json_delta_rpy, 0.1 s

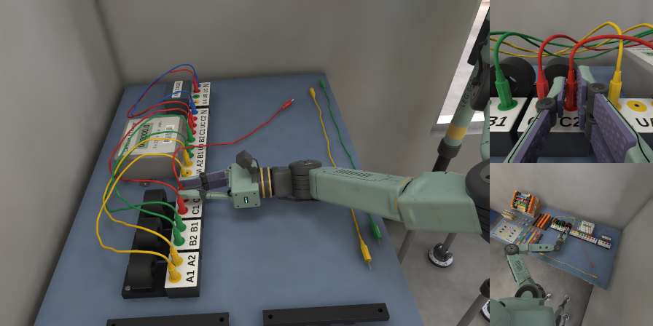R 848 -172 67, 92 -38 -5, -38 -93 1, 11. Base. Camera 924 365 617, -27 -69 -68, -91 41 -6

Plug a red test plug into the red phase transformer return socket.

{"arm": {"grip": 0.18}}
